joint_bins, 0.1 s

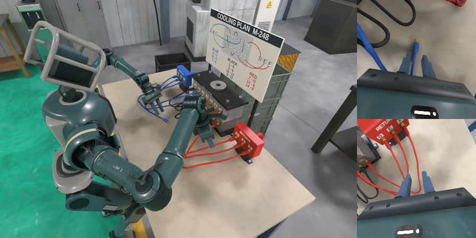R joints 124 65 -102 108 -91 93 60, 474 -344 210, 36 -13 -92, -34 -94 0, 28. L joints 101 55 -107 123 -89 43 0, 422 95 58, 24 -55 -80, -92 -39 0, 28. Torso joints 322. Base. Camera 118 -764 808, 33 67 -67, 90 -44 1

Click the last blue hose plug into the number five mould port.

128 128 128 128 128 128 128 66 127 121 126 126 118 128 141 58 128 128 128 128
